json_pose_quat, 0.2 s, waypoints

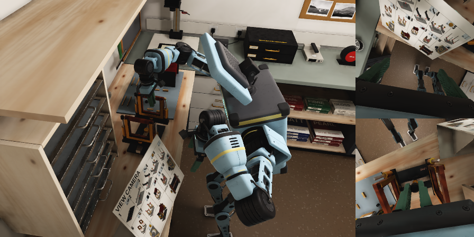R 487 -101 307, -16 6 -98, 33 94 0, 18. L 317 289 353, 26 0 -97, 0 -100 0, 110. Base. Camera 429 955 1175, -5 -73 -68, -100 4 3
{"right": {"position": [0.487, -0.101, 0.307], "rotation": [0.086, -0.165, -0.982, -0.016], "gripper": 0.018}, "left": {"position": [0.317, 0.289, 0.353], "rotation": [0.001, 0.991, -0.001, 0.131], "gripper": 0.110}, "base": [0.000, 0.000, 0.000]}

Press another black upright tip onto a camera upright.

{"right": {"position": [0.484, -0.091, 0.305], "gripper": 0.000}}
